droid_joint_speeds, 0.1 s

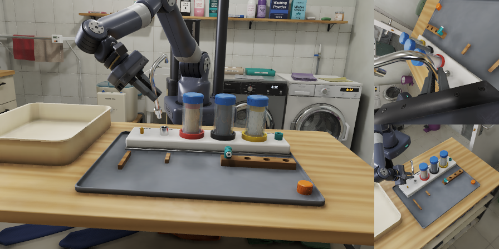R joints 42 54 54 43 97 -80, 540 -233 160, 20 73 -66, 61 -62 -50, 11. Torso joints 513. Camera 1370 -334 318, -93 22 -28, 22 98 3

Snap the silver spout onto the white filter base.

[-0.03, -0.20, 0.28, 0.10, -0.04, -1.47, 1.00, 0.000]
